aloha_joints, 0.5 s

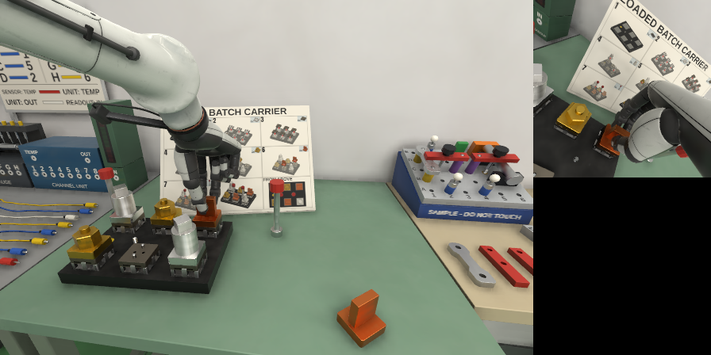R joints 30 8 104 18 46 -61, 611 -218 921, 0 0 -100, 100 2 0, 8, tips 21 52 176, 34 80 178, 9 81 177, -15 61 79, -31 60 72. Torso joints 362. Base. Camera 160 -420 1180, 91 13 -40, 14 -99 -1
[0.526, 0.136, 1.813, 0.309, 0.800, -1.070, 0.06, 0.021, 0.052, 0.176, 0.034, 0.080, 0.178, 0.009, 0.081, 0.177, -0.015, 0.061, 0.079, -0.031, 0.060, 0.072, 0.362, 0.000, 0.000, 0.000]

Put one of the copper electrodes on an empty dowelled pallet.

[0.525, 0.136, 1.813, 0.308, 0.801, -1.069, 0.10, 0.021, 0.049, 0.177, 0.035, 0.084, 0.178, 0.009, 0.084, 0.178, -0.014, 0.060, 0.079, -0.030, 0.059, 0.073, 0.361, 0.000, 0.000, 0.000]
